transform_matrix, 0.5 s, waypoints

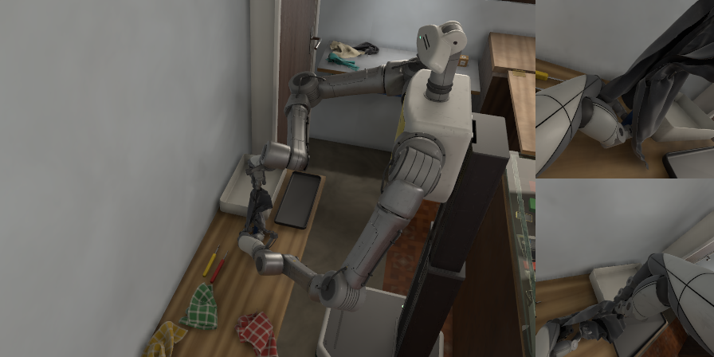R 558 48 262, 0 0 -100, 65 -76 0, 0, tips 17 41 135, 25 53 135, 6 52 136, -11 51 132. L 562 57 35, 0 -91 -42, -100 0 0, 1, tips 17 -38 134, 17 -63 135, 7 -48 70, -11 -45 62. Base. Camera 178 1222 1371, 21 -72 -66, -96 -29 1
right matrix: 0.764 0.646 -0.001 0.558 0.646 -0.764 -0.001 0.048 -0.001 0.000 -1.000 0.262; gripper: 0.000; thumb: 0.017 0.041 0.135; index: 0.025 0.053 0.135; middle: 0.006 0.052 0.136; ring: -0.011 0.051 0.132
left matrix: 0.001 -1.000 0.003 0.562 -0.422 -0.004 -0.907 0.057 0.907 0.000 -0.422 0.035; gripper: 0.001; thumb: 0.017 -0.038 0.134; index: 0.017 -0.063 0.135; middle: 0.007 -0.048 0.070; ring: -0.011 -0.045 0.062
base: 0.000 0.000 0.000

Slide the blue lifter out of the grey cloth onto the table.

right matrix: 0.764 0.646 -0.001 0.558 0.646 -0.764 -0.001 0.049 -0.001 0.000 -1.000 0.270; thumb: 0.021 0.076 0.118; index: 0.020 0.034 0.126; middle: 0.005 0.041 0.129
left matrix: -0.001 -1.000 0.002 0.562 -0.433 -0.002 -0.901 0.057 0.901 -0.002 -0.433 0.034; gripper: 0.000; thumb: 0.021 -0.071 0.119; index: 0.024 -0.030 0.119; middle: 0.007 -0.049 0.067; ring: -0.011 -0.046 0.061
